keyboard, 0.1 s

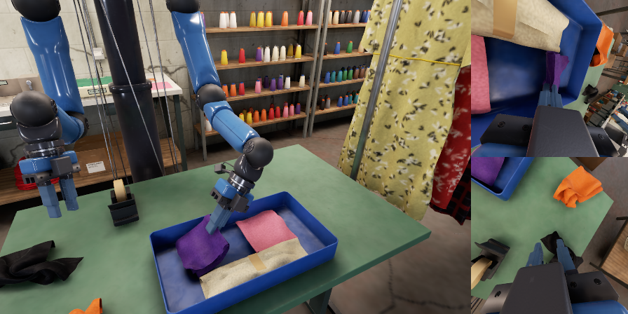R -389 382 452, 16 93 -33, -37 -26 -89, 30. L -61 478 485, -51 78 -36, -71 -62 -32, 3. Base. Camera 548, 0 49 87, 100 1 0

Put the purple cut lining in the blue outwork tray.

L> d4 f5 w2 j1
